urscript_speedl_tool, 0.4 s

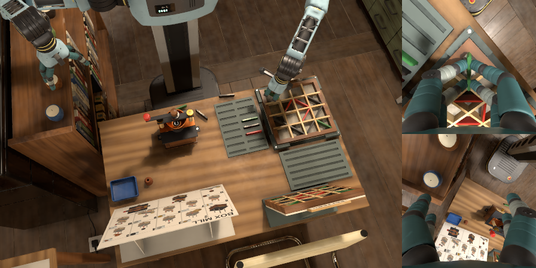R -447 879 558, 0 100 0, 73 0 68, 112, tips 19 -66 131, 19 66 131, -19 66 131, -19 -66 131. L 270 1183 633, -7 100 6, 53 -1 85, 0, tips 19 8 130, 19 -8 130, -19 -8 130, -19 8 130. Base. Camera 1232, -2 93 36, 100 2 0

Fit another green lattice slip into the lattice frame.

speedl(in_tool([0.000, 0.000, 0.000, 0.00, 0.00, 0.00]), a=5) # right
rq_move(0) # right
set_thumb([0.000, 0.000, 0.000]) # right
set_index([0.000, 0.000, 0.000]) # right
set_middle([0.000, 0.000, 0.000]) # right
set_ring([0.000, 0.000, 0.000]) # right
speedl(in_tool([-0.010, 0.001, 0.012, 0.00, -0.02, 0.00]), a=5) # left
rq_move(254) # left
set_thumb([0.000, 0.000, 0.000]) # left
set_index([0.000, 0.000, 0.000]) # left
set_middle([0.000, 0.000, 0.000]) # left
set_ring([0.000, 0.000, 0.000]) # left
set_base([0.000, 0.000, 0.000])
